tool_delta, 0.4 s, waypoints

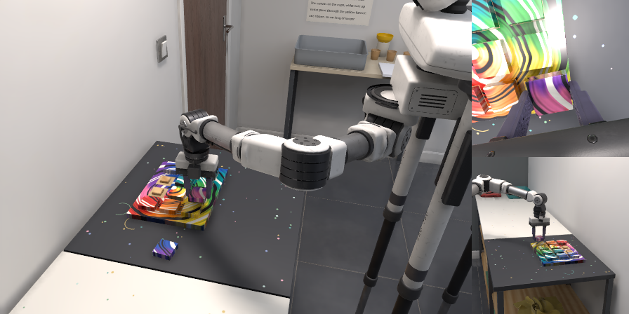R -90 669 888, 1 100 0, 99 -1 -15, 49. Base. Camera 749, 1 52 85, 100 -3 0

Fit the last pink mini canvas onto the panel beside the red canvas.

R544392499501500505499 B499500500
